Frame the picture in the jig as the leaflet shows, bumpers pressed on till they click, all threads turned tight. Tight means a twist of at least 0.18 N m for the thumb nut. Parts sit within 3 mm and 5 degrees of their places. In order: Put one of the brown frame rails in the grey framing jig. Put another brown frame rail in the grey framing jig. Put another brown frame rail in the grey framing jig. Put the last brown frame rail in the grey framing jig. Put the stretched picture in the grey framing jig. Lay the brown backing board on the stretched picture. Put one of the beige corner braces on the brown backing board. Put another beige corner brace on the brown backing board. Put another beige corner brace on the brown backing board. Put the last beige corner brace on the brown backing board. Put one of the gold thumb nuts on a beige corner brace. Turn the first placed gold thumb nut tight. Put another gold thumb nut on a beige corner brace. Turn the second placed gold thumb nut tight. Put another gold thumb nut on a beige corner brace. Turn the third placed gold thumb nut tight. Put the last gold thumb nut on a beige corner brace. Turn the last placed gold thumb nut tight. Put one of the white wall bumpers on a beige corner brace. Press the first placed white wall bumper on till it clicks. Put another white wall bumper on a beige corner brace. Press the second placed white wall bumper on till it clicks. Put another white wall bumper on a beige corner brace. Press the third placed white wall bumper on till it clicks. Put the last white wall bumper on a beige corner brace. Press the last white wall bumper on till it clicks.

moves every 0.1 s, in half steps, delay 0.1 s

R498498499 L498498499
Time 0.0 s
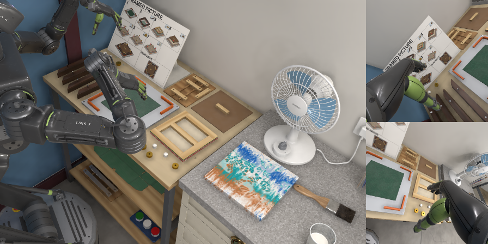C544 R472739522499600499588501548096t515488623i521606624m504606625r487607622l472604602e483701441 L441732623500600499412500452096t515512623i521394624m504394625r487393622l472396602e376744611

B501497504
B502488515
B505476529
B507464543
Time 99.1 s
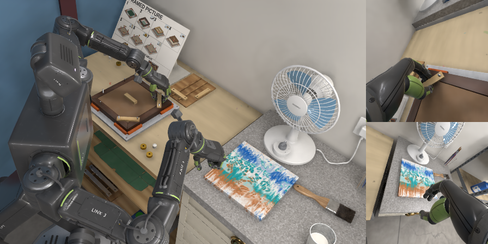C544 R543740448499600500594501533033t515523624i523571625m506571625r490540566l479539560e501712368 L502783574501600499400501500014t515468624i524439626m506439625r490457556l478458551e406712588

L498498499t500493498i499504499m500503499
Lt500501500i500501500m500501500
Lt500502500i500498500m500498500
Lt500504500i500495500m500496500
Lt500507500i500491500m500491500r500501502l500501501
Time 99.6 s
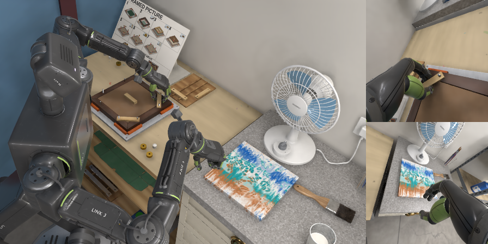C544 R543740448499600500594501533033t515523624i523571625m506571625r490540566l479539560e501712368 L502783574501600499400501500017t515471624i524439626m506439626r490457556l478458551e406712588

Lt500508500i500491500m500492500r500503503l500502504
Lt500507500i500492500m500495500r500501505l500501503
Li500497500r500501503l501501505
L500492497i500501500r500500502
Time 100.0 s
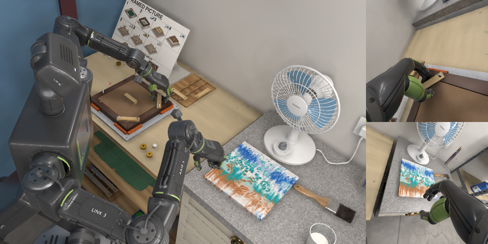C544 R543740448499600500594501533033t515523624i523571625m506571625r490540566l479539560e501712368 L502783574501600499400501500034t515478624i524429626m506430625r490459559l478460554e406712588

L500482497r500501505l501501504
L498468499t500498500i500502500l500500502
L498456499t500497500r500501503l500500502e488504496
L498456496t500497500r500500502e492506497
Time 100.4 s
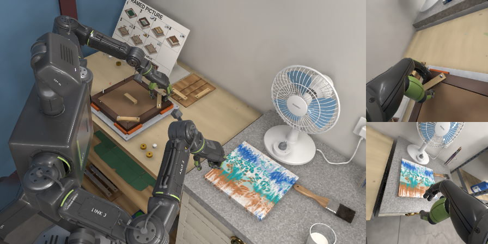C544 R543740448499600500594501533033t515523624i523571625m506571625r490540566l479539560e501712368 L502780574501600499400501500035t515479624i524430625m506430625r490460564l479461559e405712588

L498464496r500500501e497504498
L498478499
L498490499
hold
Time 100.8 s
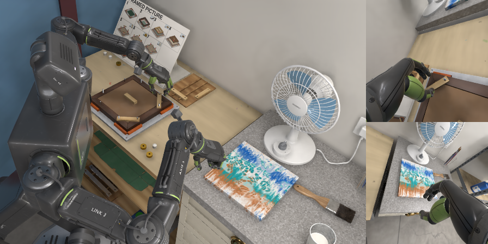C544 R543740448499600500594501533033t515523624i523571625m506571625r490540566l479539560e501711368 L502773574501600500400501501032t515477624i524430626m506430625r490460566l479461560e403713588

hold
L498498499
Lt500501500i500498500m500501500
Lt500508502i499489502m500509494
Lt500521502i496477502m499519479
Lt500529500i494472499m500524461
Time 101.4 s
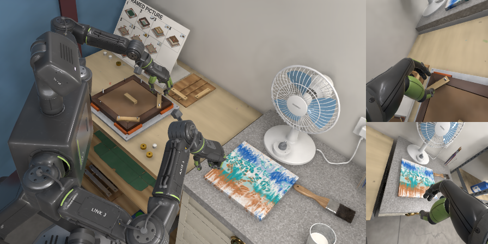C544 R543740448499600500594501533033t515523624i523571625m506571625r490540566l479539560e501711368 L502773574501600499400501500038t515482625i523422627m506436621r490460566l479461560e403713588

Lt500526497i494477496m501515460
Li495487496m501504476
Lt500507498i497495498m500502491
Lm500501495
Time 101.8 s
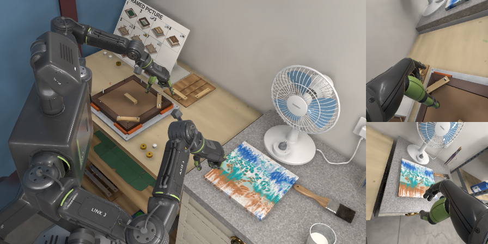C544 R543740448499600500594501533033t515523624i523571625m506571625r490540566l479539560e501711368 L502773574501600499400501500071t515511623i516395624m506455578r490460566l479461560e403713588

hold
Lt500496501i500508501
L504496501500494500500t500488501i500517499
L510494503500484500500t500487501i500516496
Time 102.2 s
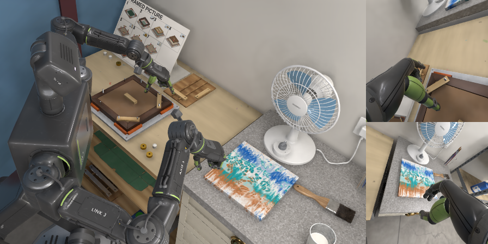C544 R543740448499600500594501533033t515523624i523571625m506571625r490540566l479539560e501711368 L502773574501600499400501500070t515511623i515397624m506457574r490460566l479461560e403713588

L519492508498472499500t500488498i500515486
L526492513497460500500t500490493i501512485
L533490516497452500500t500488485i501510489
L539490518498446499500t501490485i502510496
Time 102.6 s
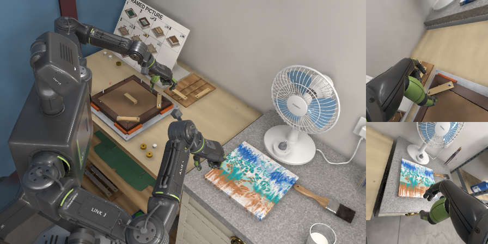C544 R543740448499600500594501533033t515523624i523571625m506571625r490540566l479539560e501711368 L506772576501600498402501481041t515494622i516421612m506457574r490460566l479461560e407713589

L539490518498442499500t501489489i501509499
L539492518498442499500t501489496i500505500
L538492520498442499500t500494499
L536494519498442499500t500499499i501504499m500500499r500500499l500500499
